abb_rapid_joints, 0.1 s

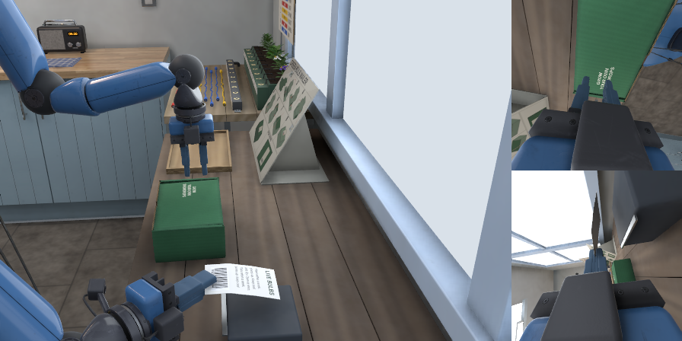R joints 36 7 58 95 -77 -25, 540 -284 988, 77 64 -1, 0 -1 -100, 0. L joints -11 16 89 0 -103 -80, 530 132 993, 3 0 -100, -100 0 -3, 28. Torso joints 845. Base. Camera 547 -899 1447, 11 91 -41, 99 -12 -1
T_ROB_R: MoveAbsJ [36.1,7.5,58.3,95.4,-77.3,-25.0], vmax, fine, tool0;
T_ROB_R: g_MoveTo 0.3;
T_ROB_L: MoveAbsJ [-10.5,15.8,89.2,-0.2,-103.3,-79.6], vmax, fine, tool0;
T_ROB_L: g_MoveTo 28.1;
Set_torso [845.0];
Set_base [0.0,0.0,0.0];

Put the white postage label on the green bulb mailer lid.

T_ROB_R: MoveAbsJ [30.5,0.3,67.4,97.5,-72.1,-23.7], vmax, fine, tool0;
T_ROB_R: g_MoveTo 0.0;
T_ROB_L: MoveAbsJ [-10.5,15.7,89.4,-0.2,-103.3,-79.6], vmax, fine, tool0;
Set_base [-0.1,0.1,0.0];
